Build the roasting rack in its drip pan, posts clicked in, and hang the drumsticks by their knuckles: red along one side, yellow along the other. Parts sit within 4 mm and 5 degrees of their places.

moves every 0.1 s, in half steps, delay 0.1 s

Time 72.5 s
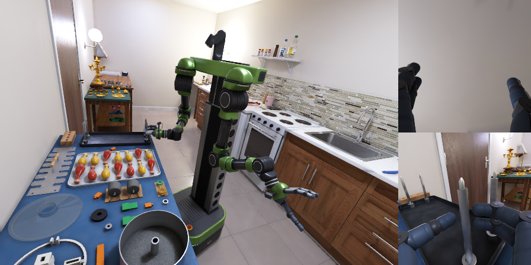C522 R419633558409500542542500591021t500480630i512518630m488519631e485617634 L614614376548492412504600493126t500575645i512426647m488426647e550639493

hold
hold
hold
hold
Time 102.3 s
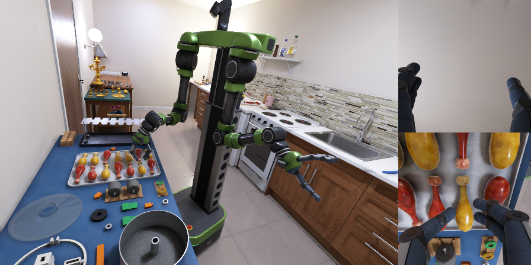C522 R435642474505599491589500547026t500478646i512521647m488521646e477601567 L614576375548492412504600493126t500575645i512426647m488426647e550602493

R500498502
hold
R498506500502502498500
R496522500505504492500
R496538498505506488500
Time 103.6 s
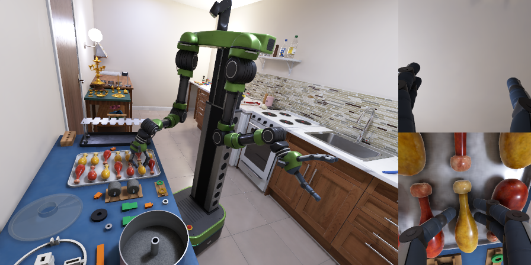C522 R435654473513599494590491543026t500478646i512521647m488521646e475601564 L614576375548492412504600493126t500575645i512426647m488426647e550602493

hold
Rt500505500i500495500m500496500
Rm500495500
Rt500505500i500494500m500495500
Rt500505500i500494500m500495500
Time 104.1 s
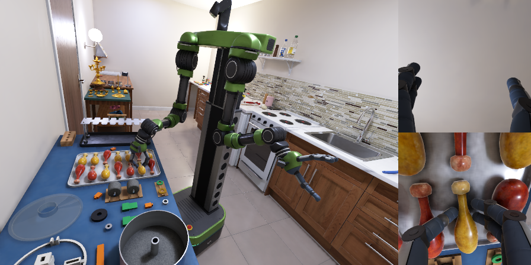C522 R435654473513599494590491543018t500482646i512517647m488518647e475601564 L614576375548492412504600493126t500575645i512426647m488426647e550602493

Rt500500499i500494500m500500499
Rt500499500i500494500m500501500
Rt500502499i500499499m500498499
Rt500512496i500494497m500491498
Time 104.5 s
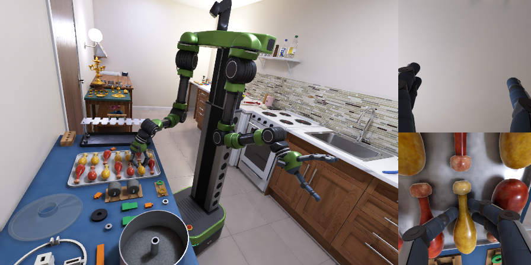C522 R435654473513599494590491543016t500482646i512512647m488518647e476601564 L614576375548492412504600493126t500575645i512426647m488426647e550602493

Rt500521491i500488494m500484495
Rt500525488i500482492m500480492
hold
Rt500521489i500482491m500479491
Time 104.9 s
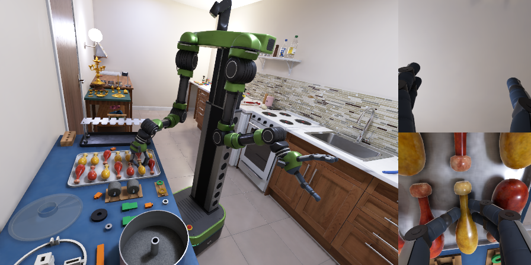C522 R435655473513599494590491543010t500487644i512512646m488516647e476601564 L614576375548492412504600493126t500575645i512426647m488426647e550602493

Rt500520490
hold
hold
R500472502
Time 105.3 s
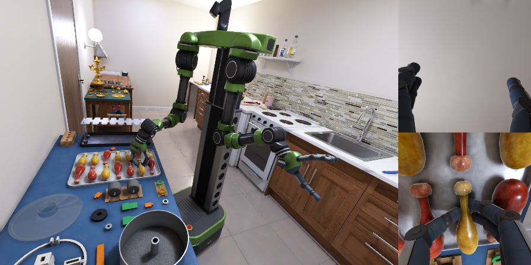C522 R435655473513599494590491543009t500488644i512512646m488516647e476601564 L614576375548492412504600493126t500575645i512426647m488426647e550602493

R498446504502500502500
R483420509507498509500
R467412516515496515500
R446420522525496522500
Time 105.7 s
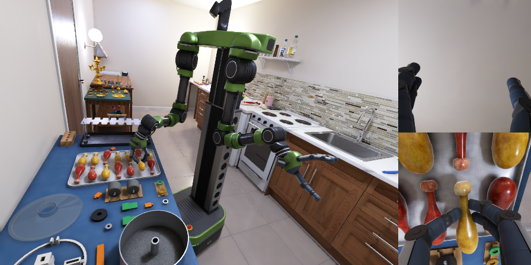C522 R434647474510599496590492544009t500488644i512512646m488516647e475601564 L614576375548492412504600493126t500575645i512426647m488426647e550602493

R432436526530494526500
R422452529536494530500
R416462530538494533500
R414468532538494533500
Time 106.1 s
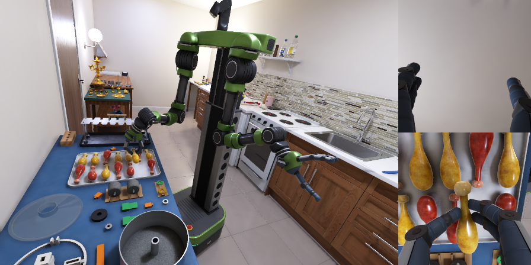C522 R423637478496599513589498546009t500488644i512512646m488516647e473600558 L614576375548492412504600493126t500575645i512426647m488426647e550602493

R412472534538492533500t500519491m500478490
R410476534538492533500
R408478534538492533500
R406480532538494533500
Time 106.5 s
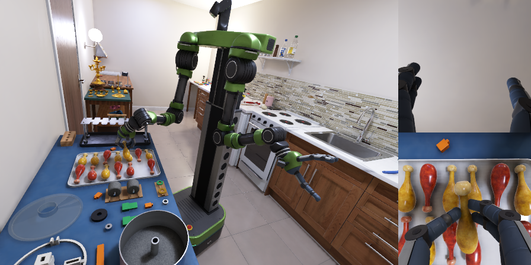C522 R408632483478592533587503549009t500487644i512512646m488516647e470599552 L614576375547492412504600493126t500575645i512426647m488426647e550602493

R406480532538494533500
R406480532538494533500
R408482534538494531500
R410482534538492531500
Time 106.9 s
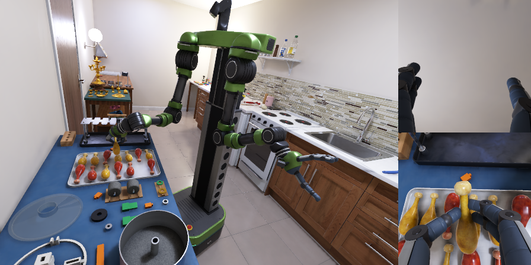C522 R393629489462577550585508553009t500487644i512512646m488516647e467597548 L614576375547492412504600493126t500575645i512426647m488426647e550602493

R409484536540492531500
R409488536540492531500
R409490536540492531500
R411496538538492529500
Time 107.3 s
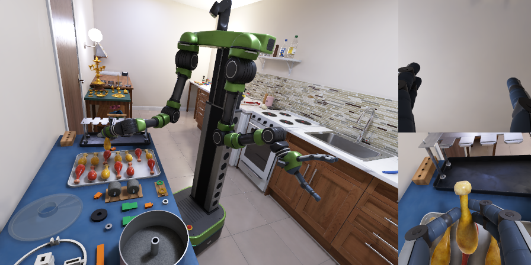C522 R378626494448557564581509558009t500487644i512512646m488516647e463596545 L614576375547492412504600493126t500575645i512426647m488426647e550602493

R413500538540492529500
R413504540540492529500t500518492m500478489
R415508540540490527500
R417514543540490525500
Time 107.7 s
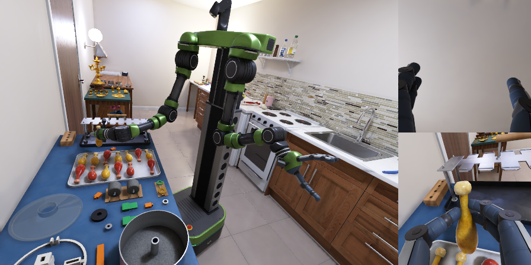C522 R363626500438533572577508563009t500487644i512511646m488516646e459594543 L614576375547492412504600493126t500575645i512426647m488426647e550602493

R419518547540490525500
R424520555539490521500
R432520560533488516500
R448514561523492512500
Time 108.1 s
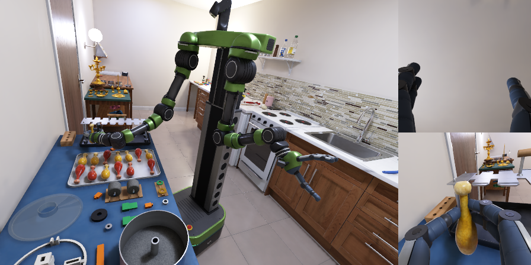C522 R350628508432508573573503568009t500487644i512511646m488516646e453592541 L614576375547492412504600493126t500575645i512426647m488426647e550602493

R464508556
R479502541
R490500523502498500500
R497498510
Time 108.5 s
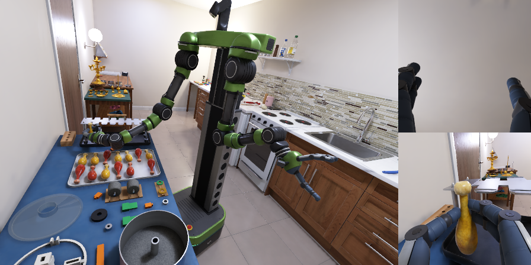C522 R344630515430500571571500570009t500487644i512511646m488516646e450592543 L614576375547492412504600493126t500575645i512426647m488426647e550602493

hold
hold
hold
R495498516498500498500
R488498531496500498500
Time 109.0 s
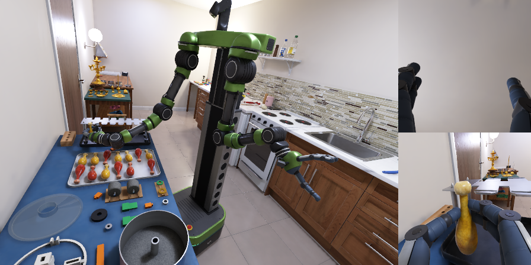C522 R344630516429500571571500571009t500487644i512511646m488516646e450592544 L614576375548492412504600493126t500575645i512426647m488426647e550602493

R485500545
R485498547
R485504545
R487506537
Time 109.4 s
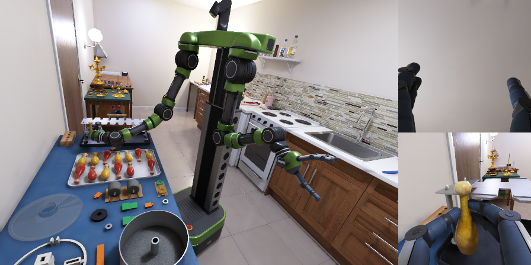C522 R342630521429502571571500571009t500487644i512511646m488516646e452594548 L614576375547492412504600493126t500575645i512426647m488426647e550602493

R492506526
R497502514
Rt500518492m500477489
hold
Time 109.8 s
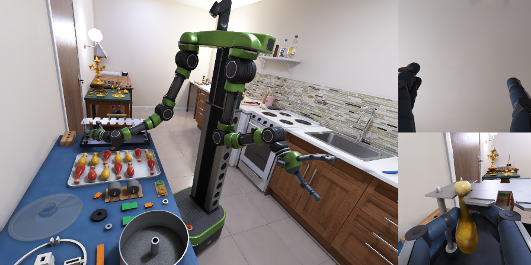C522 R340630526429502571571500571009t500487644i512511646m488516646e452595550 L614576375548492412504600493126t500575645i512426647m488426647e550601493

hold
hold
R500498502
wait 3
Rt500509496i500491496m500488495
Rt500499500i500499500m500499500
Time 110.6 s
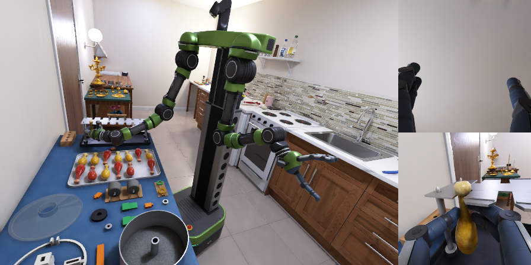C522 R340630526429502571571500571009t500487644i512511646m488516646e452595550 L614576375547492412504600493126t500575645i512426647m488426647e550602493

Rt500499500i500502500m500502500
Rt500498500i500503500m500503500
Rt500498500i500504500m500503500
Rt500493500i500509500m500506500
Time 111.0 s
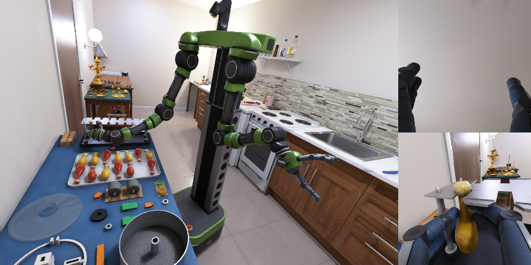C522 R340630526429502571571500571015t500484645i512513646m488518647e452595550 L614576375548492412504600493126t500575645i512426647m488426647e550602493

Rm500506500
Rm500503500
Rt500497501
Rm500499500
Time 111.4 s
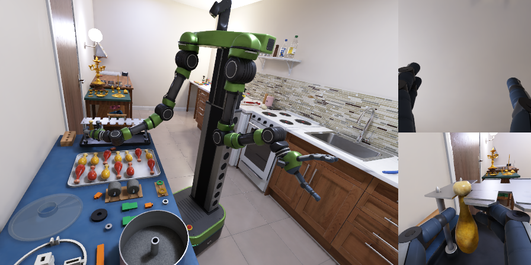C522 R340630526429502571571500571028t500477645i512521646m488524647e452595550 L614576375548492412504600493126t500575645i512426647m488426647e550602493

R511498493
R524498476i500501500
R537498454500500498500
R542498435500498498500
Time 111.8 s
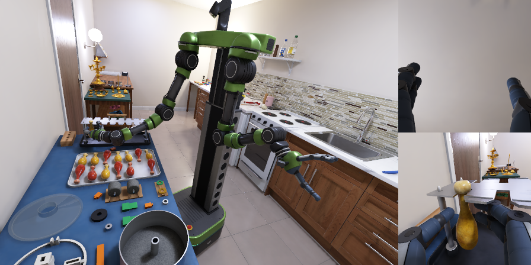C522 R342630524429502571571500571030t500476646i512523646m488523647e452595550 L614576375548492412504600493126t500575645i512426647m488426647e550602493

R535500424504488498500
R519500423508474497500
R505502428512462495500
R492504437512456495500
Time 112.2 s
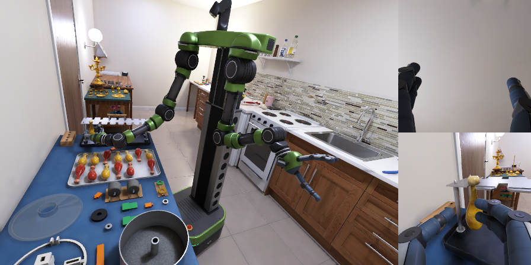C522 R346630512424501565565497576030t500476646i512523646m488523647e454594547 L614576375548492412504600493126t500575645i512426647m488426647e550602493

R488504445514452495500
R485504451516452495500
R485504451516450495500
R487506453518452495500
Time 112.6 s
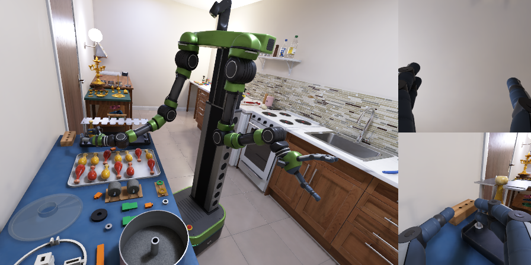C522 R344631502410499544544488589030t500476646i512523646m488523647e457596550 L614576375548492412504600493126t500575645i512426647m488426647e550602493

R489508455518452495500
R493510457518452493500
R497512458521452491500
R499510458521454489500
